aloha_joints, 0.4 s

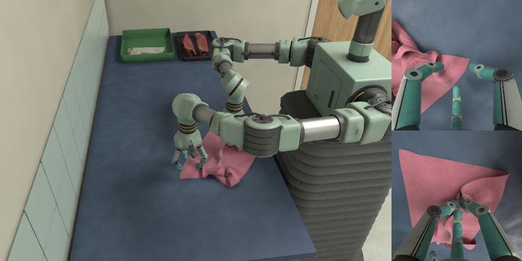R joints 85 25 -91 120 -130 109 114, 396 -68 43, 0 0 -100, -58 81 0, 2, tips 0 -4 148, 7 9 149, -9 7 147. L joints 94 13 -102 73 -113 96 67, 575 49 54, 1 0 -100, 80 60 0, 56, tips 0 36 146, 31 -18 147, -31 -18 146. Torso joints 341. Base. Camera 660 934 874, -10 -79 -61, -99 13 0
[1.641, 0.227, -1.776, 1.280, -1.969, 1.683, 1.173, 0.39, 0.000, 0.036, 0.146, 0.031, -0.018, 0.147, -0.031, -0.018, 0.146, 1.491, 0.443, -1.591, 2.091, -2.275, 1.898, 1.990, 0.01, 0.000, -0.004, 0.148, 0.007, 0.009, 0.149, -0.009, 0.007, 0.147, 0.341, 0.000, 0.000, 0.000]

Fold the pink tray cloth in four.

[1.641, 0.228, -1.776, 1.280, -1.969, 1.683, 1.173, 0.40, 0.000, 0.036, 0.147, 0.032, -0.019, 0.147, -0.031, -0.018, 0.146, 1.491, 0.443, -1.591, 2.090, -2.275, 1.898, 1.989, 0.01, 0.000, -0.016, 0.145, 0.012, 0.007, 0.144, -0.015, 0.009, 0.144, 0.341, 0.000, 0.000, 0.000]
